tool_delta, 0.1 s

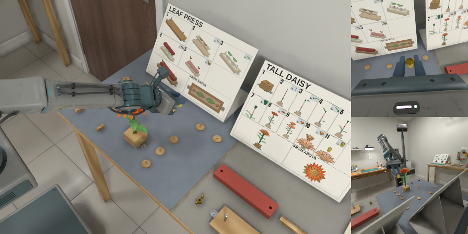R 14 760 691, 61 60 52, 65 0 -76, 20. Camera 1793, 0 78 63, 100 0 0

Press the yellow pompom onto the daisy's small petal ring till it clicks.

R506473454501500500491
